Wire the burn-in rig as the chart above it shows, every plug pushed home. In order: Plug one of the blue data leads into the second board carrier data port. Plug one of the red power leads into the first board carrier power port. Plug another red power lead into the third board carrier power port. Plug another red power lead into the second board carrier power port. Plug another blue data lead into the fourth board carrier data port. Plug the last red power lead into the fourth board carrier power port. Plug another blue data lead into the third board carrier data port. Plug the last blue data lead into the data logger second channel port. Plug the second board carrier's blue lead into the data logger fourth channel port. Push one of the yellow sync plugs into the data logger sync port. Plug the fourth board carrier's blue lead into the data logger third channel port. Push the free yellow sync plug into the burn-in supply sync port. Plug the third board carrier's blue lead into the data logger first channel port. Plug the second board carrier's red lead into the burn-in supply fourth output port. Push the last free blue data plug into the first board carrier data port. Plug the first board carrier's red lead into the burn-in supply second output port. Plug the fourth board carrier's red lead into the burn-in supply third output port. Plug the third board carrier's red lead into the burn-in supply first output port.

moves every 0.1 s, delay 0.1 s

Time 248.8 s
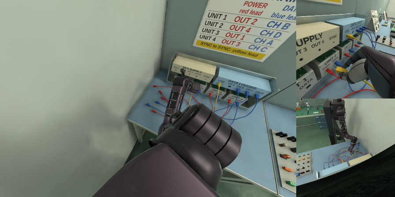C555 R579628364519581556596496472002t513530604i514550605m506538553r491536547l482535543e521623292 E455555

R534486499501515503500e490480540
R527495511501509501500e493479537
R518502517500504500500e496482529
R510503515e499488519
R505501509e501493510
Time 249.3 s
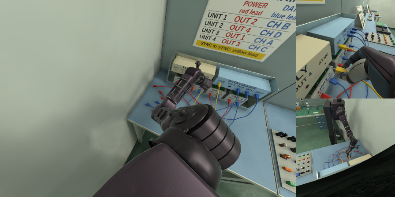C555 R594625367525581552590501455002t513530604i514550605m506538553r491536547l481535543e517614308 E455555

Rt501510497i501490497e501497504
R500499500t501506498i501494498
Rm500500501r500499501l501500501
Rl501499501
hold
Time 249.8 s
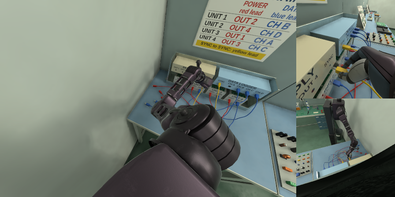C555 R595625369526581552589500455002t513529604i514550605m506538553r491536547l482535543e518613309 E455555

hold
R500499499
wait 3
R500498499499501500500
R500496499498503501500e496492510
R499495500e493490512
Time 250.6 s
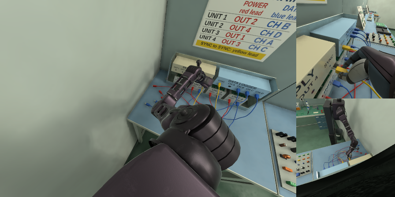C555 R595624369526582551589500454002t513529604i514550605m506538554r491535548l482534544e517611311 E455555

R499496500499502501500e495491509
Re498495505
hold
hold
hold
hold
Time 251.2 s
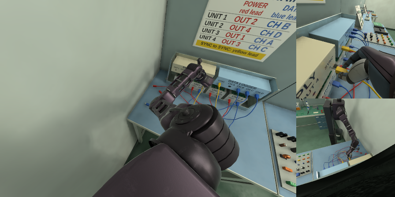C555 R595623369527583549588500452002t513529604i514550605m506538554r491535548l482534544e515609313 E455555

R500499500e497495505
R501499501e495493507
R501499502e497493507
R501499502e499496505
R501499502501500499500
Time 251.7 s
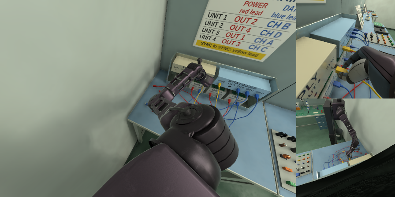C555 R596623370526583549588501452002t513529604i514550605m506538554r492535548l482534544e514607315 E455555

R500501501506499496500
R500502500512498493500
R500501500514498492500e500517478
R499501500514498493500i501492497l500500501
R499500501509499496500t502508498i501491497
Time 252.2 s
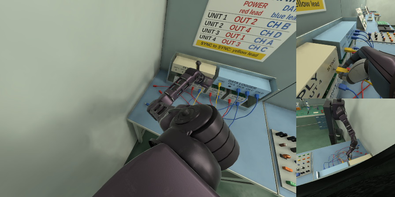C555 R596624371533571562589499454002t512529604i514551605m506538554r491535548l482534544e513611311 E455555

Rt502510497i501490496l500501500
Rt503512496i502489496m500500499r500501499l500501499
Rt503513496i502487496
R500500501t503517494i503483494
R501500502t505526489i505475488
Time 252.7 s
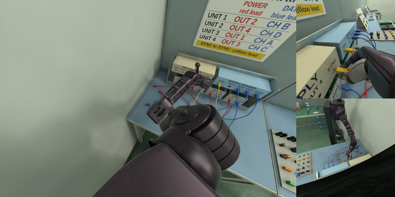C555 R596624371534567566589500455002t512530604i513550605m506538553r492536547l482535543e512613308 E455555

R501500504t505527487i506473486
R501500506t505527487
R501500506
R501500507i506472485
R501500509
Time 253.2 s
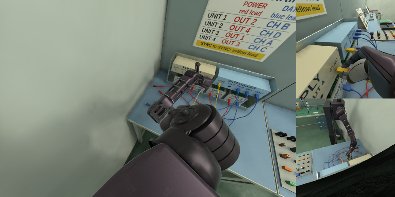C555 R597624373534567566589500454000t512531604i513550605m506538553r492536547l482535543e514613309 E455555

R500501510
R499501511
R497501510
hold
R498501506
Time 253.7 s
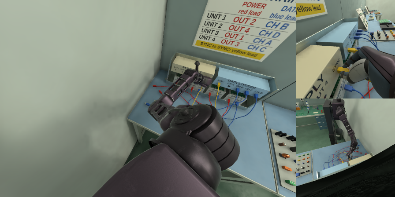C555 R597624376534567566589500454000t511532603i513551605m506538553r492536547l482535543e514612311 E455555

R499501502
R500500499
R500500497
R500499497
hold
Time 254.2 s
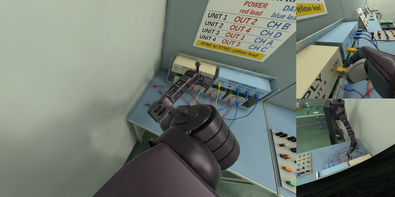C555 R597624373534567566589500455000t513531604i513550605m506538553r492536547l482535543e513613308 E455555

Rt503518492i504478490m500500499r500500499
Rt502511497i502486495l500500499
hold
hold
R499499498t502513496
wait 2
Rt502510497i502490497
Rt501503499i501496499
Rt500499500i500501500
Rt499497500i499503500
Rt500495500i499505500
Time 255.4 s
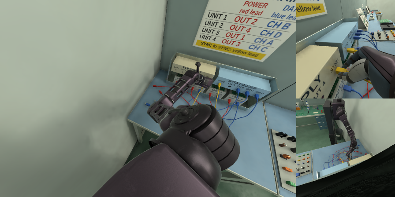C555 R597624373534567566589500455005t513527605i513552606m506538552r492536546l481535542e513613308 E455555

Rt499490499i499509499m500498503r500499503l501498502
Rt500493500i500506500m500499506l501498504
Ri500503500m500500505r500498506l501498504
R499499498t500499500m500500505r500499503l500499505
R497496493m499500505r500498503
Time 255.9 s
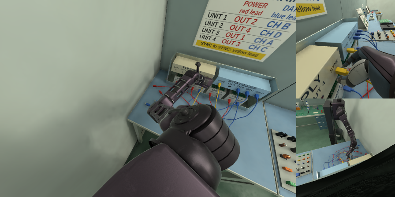C555 R597624373534567566589500455016t513519605i513559605m506537557r492535551l482533546e513613308 E455555

R493493487500499500500m499500502r500499503l500500503
R485490478500496500500m500500502
R479489472499493500500m500500502e487512475
R476495474499488500500m500500502r500500501
R477502480498484500500
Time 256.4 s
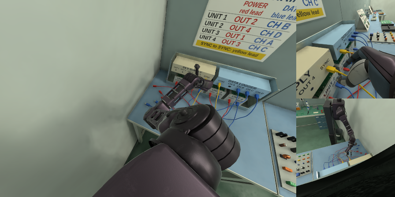C555 R590620363528567568592500462015t513520604i513559605m505536561r492533554l482533550e509616302 E455555

R478506486498482500500
R478508488498481500500r500501501e511517462
R478508488498481500500e519518458
R478507488498482500500e523515457
R477508489498481500500e525511458
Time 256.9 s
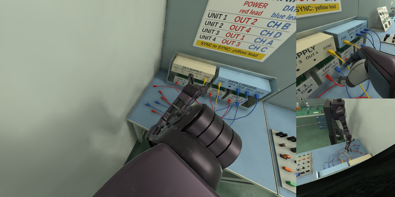C555 R578623356505570571600499494015t513520604i513559605m505536562r492534555l482533550e511624282 E455555

R476509490498481500500e527508459
R474510492498481500500e532505460
R474511495498482501500e536502463
R472512497498482500500e538498466
R470513499498481500500e538495472
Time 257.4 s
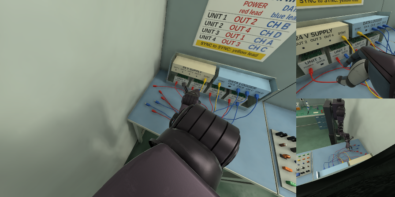C555 R562629352480573565595499531015t513520604i513559605m505536562r492534556l482533550e529628257 E455555

R468515503498481500500e538493479
R465517505498481499500e538492486
R463517505499482499500e536491492
R462518503499482499500e536490496
R461517498498481499500e538488499
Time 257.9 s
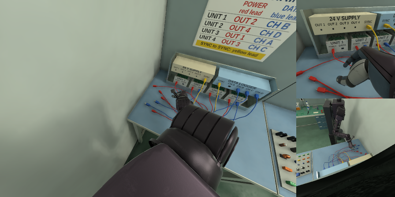C555 R543639353461576552579499561015t513520604i513559605m505536562r492534556l482533550e548624250 E455555

R459517494498481499500e540485503
R457516490499481499500e539484507
R457515487499481499500e534485510
R457517485499482499500e520491510
R459519487499484498500
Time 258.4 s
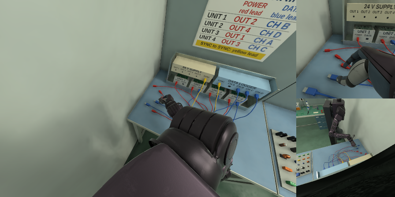C555 R522647347448578536557500582015t513520604i513559605m505536562r492534556l482533550e563618252 E455555

R469519495499489499500
R479518501e495504510
R490511503e499502508
R496504501
R499500500
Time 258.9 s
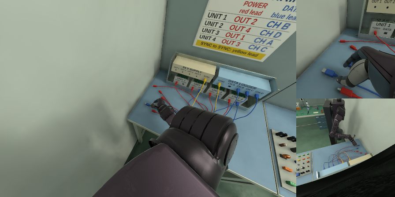C555 R511655345445579528546500589015t513520604i513559605m505536562r492534556l482533550e562619256 E455555

hold
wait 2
R499500501
R499501502
hold
hold
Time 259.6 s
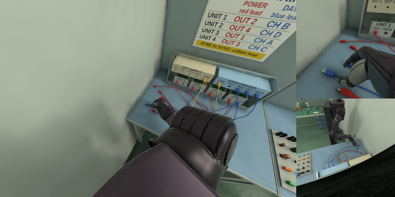C555 R511655346445579528546500589015t513520604i513559605m505536562r492534556l482533550e562619256 E455555

hold
R489506504
R480513509500501500500
R478516510e481510511
R483515507500501499500e490505512
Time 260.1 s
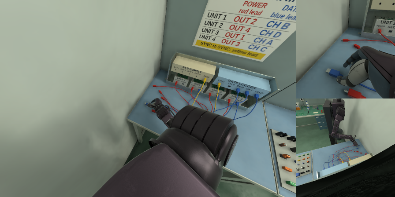C555 R505660349445579528546500589015t513520604i513559605m505536562r492534556l482533550e556622259 E455555

R490513504e494502509
R495510502e495502504
R497505500e497501501
hold
Rt499500500
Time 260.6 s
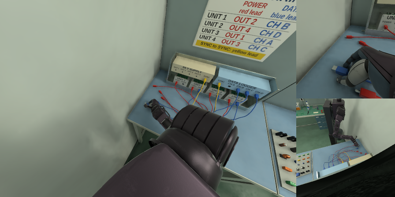C555 R502664350446579529547500588015t513520604i513559605m505536562r492534556l482533550e554623262 E455555

R499501500
Rt499505500i500495500
hold
Ri500494500
Rt499504500i500494500
Rt499504500i500494500
R499501499500500500500t499504500i500493500
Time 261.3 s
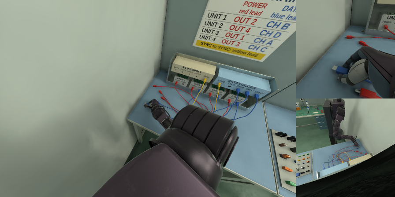C555 R502664350446579529547500588007t513525605i513553606m505536562r492534556l482533550e554623262 E455555

hold
Rt500506498i501492497r500500499
Rt501511496i502487495m500500498r500500497l500500498
Rt501516494i503484493m500500497l501500498
R499500500
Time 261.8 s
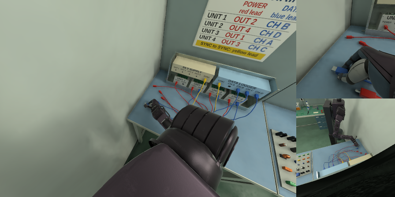C555 R502664350446579529547500588005t513526604i513550606m505537561r492534554l482533549e554623262 E455555

R500496499t501516495m500500497r500500498l501501498
R502491499t500513496i502487495m500500497r500500498
R505482499500502500500t500509498i501492498r500500498l500500498
R510476499500505500500t500508498i501493498m500500497r500500498l500500498
R518478501500510500500t501508498r500500498
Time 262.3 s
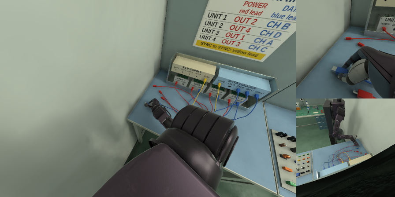C555 R503660350446579529548500588004t513526604i513550606m505537557r492534551l483534546e555622261 E455555

R525483503500516500500m500500498e502499496
R528488505500519499500r500501499l500501499e503499500
R528492507500519499500t501509498i502491497m500501499e503499504
R527493507500519500500t501511497i502489496m500501498r500501499e501500505
R527492507500520500500t501508498i501492498m500501499e496502504
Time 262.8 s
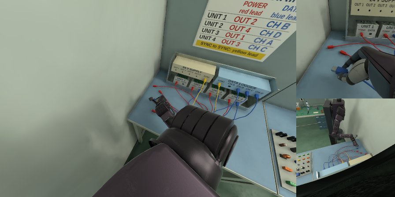C555 R518651353458579544572500569005t513526605i513550606m505537555r492535549l482534544e557622260 E455555

R528492506500520499500r499501499
R528493505499519499500t501509498
R529492504499519499500t501510497i502490496
R531491503500520500500t501509498i502491497l500500499
R534490501500520500500t500508498i501492497
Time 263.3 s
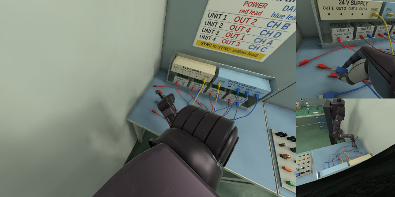C555 R533647356474580555591500542005t513526605i513550606m505538554r491536548l482534544e553623261 E455555

R536489499500519499500t501509497i501491497e480506501
R539487495500519499500t501508498i501492498e465510497
R542486490499519499500t501509497i501491497e457510498
R545485484499518499500t501511497i502489497m500500499r500500499e462506500
R546484481500516499500t501512496i502488495e471503502
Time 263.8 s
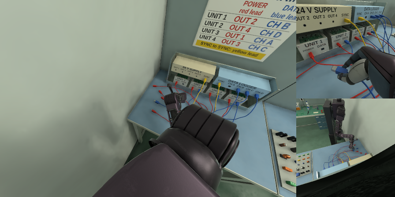C555 R557640353497580560600500504005t513526605i513550606m505538554r491536548l482534543e536628261 E455555

R547484479500514499500t501514496i502486495l500501500e478502506
R548484480500513499500t501515495i502485494e483502512
R548483483500512499500t502516495r500501499e488501520
R549483487500511499500i503485494e494499529
R550483491500511499500t501516495e501497535
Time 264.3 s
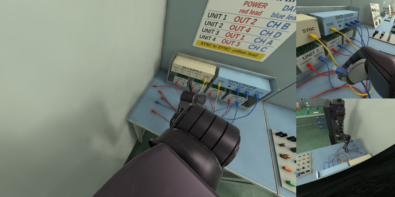C555 R581633344510580559598500482005t513527604i513550605m505538553r491536547l482535543e528628266 E455555

R551483495500511499500e508494540
R552483499499510499500e511490546
R553484502500510499500e512485552
R553485506500510499500e513480555
R549488510500508499500e515475554
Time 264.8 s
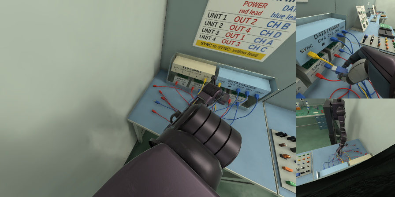C555 R609625342521581555593501463005t513527605i514550606m505538553r491536547l482535543e532624288 E455555

R537495517500505499500e511474546
R525501522500503499500e509479532
R515502520
R508502514
R503501507t502513496i501487496
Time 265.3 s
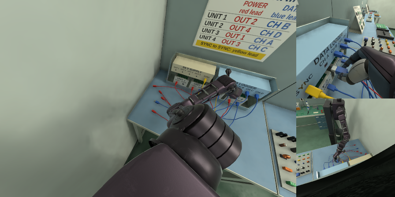C555 R627624351526581553589501455005t513527605i514550606m505538553r491536547l482535543e538613308 E455555

Rt502509497i500491497
R499498500t502507498i500493498r500500501
Rt501507498m500500501r500499501l501499501
hold
hold
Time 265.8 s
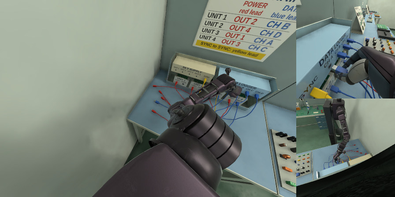C555 R628624352526581553589500455005t515526605i513551606m505538554r491536548l482534544e538613308 E455555

hold
R499499499
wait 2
R500498500494497497500
R502497502490494495500
R502497502492495497500
R501498502497498499500t499508498m500499501r500500501
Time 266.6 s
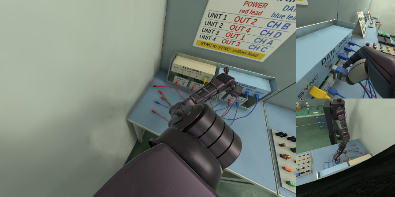C555 R629624352527584547592493460005t515526605i513551606m505538554r491535548l482534544e540613307 E455555

R500499502
R500499502
R500500502502501499500
R500501502505501498500
R499501501509502496500
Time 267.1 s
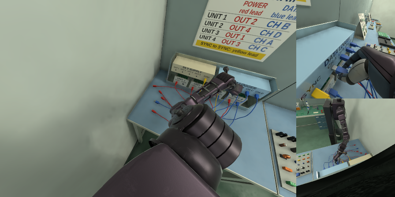C555 R630624354528583548591492460005t514526605i513551606m505537555r492535549l482534544e541613308 E455555

R499501500513502494500
R498501501514502493500
R498500501513502493500i501491497
R499500501509501496500t502510497i502489496m500501499r500500499
Rt502511497i502488496
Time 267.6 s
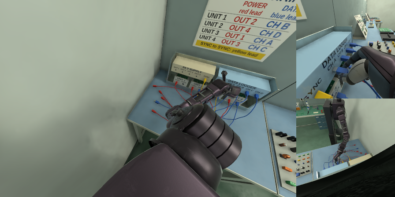C555 R630624354538568563589492455005t512527604i513551606m505537555r492535549l482534544e536616305 E455555

Rt502513496i502487495r500501498l500501499
R499499502t503514496i503485495m500500499
Rt504518493i504481492
R499499504t505527488i505473487
R500499506t505528487i503471485
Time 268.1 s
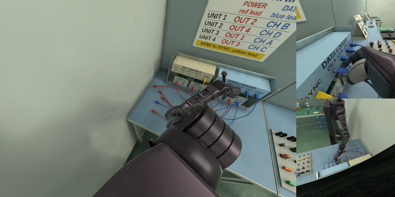C555 R630624355538567564589492455002t511529604i521550606m506538553r492536547l482535543e535616305 E455555

R499499509t506527487i497470483
R499501509t507526488i502470484
R499501509i505470484
R499501511
R499502513
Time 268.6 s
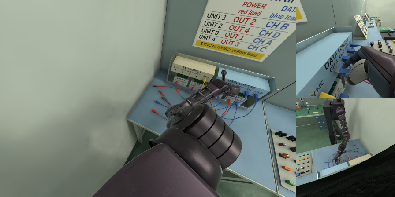C555 R630623357538567564589492455002t506530603i513551606m506538553r492536547l482535543e536616307 E455555

R498502515
R497503515
hold
R498503509
R499503505
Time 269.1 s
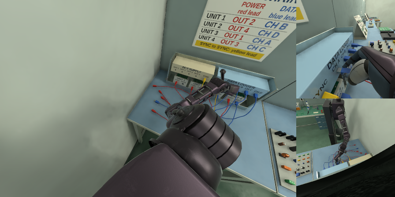C555 R630623359539567564589492454001t505532602i513553606m506538553r492536547l482535543e535615309 E455555

R501502502
R501501499
R501501500
hold
hold
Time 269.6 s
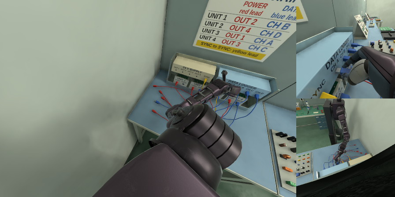C555 R631623356538567564589492455002t506531603i513552606m506538553r492536547l482535543e536615306 E455555

hold
R499500502
Rt509523490i505472486
R499500501t508519492i504476489
R498500500t508516494i504479491
R497499499t508515495i503481492
R497499498t507514496i503483494
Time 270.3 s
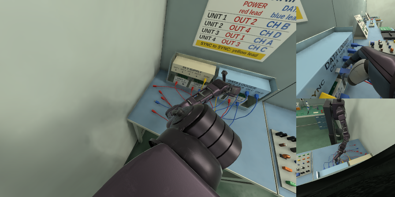C555 R630624356538566564589492455003t506529603i513551606m506538553r492536547l482535543e535616305 E455555

Rt505511497i502487496
Rt504507499i501492498
Rt503506499i501493498m500500501
Rt503507498r500499501l500499501
Rm500500502r500499502
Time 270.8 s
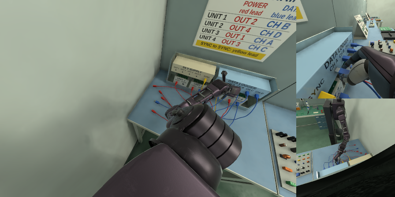C555 R630624355538567564589492455005t509526604i513551606m506537553r492536547l482535543e535616305 E455555

Rl500499502
R499498499501500502500
R500498500502500504500
R501498501502500504500
R501499502
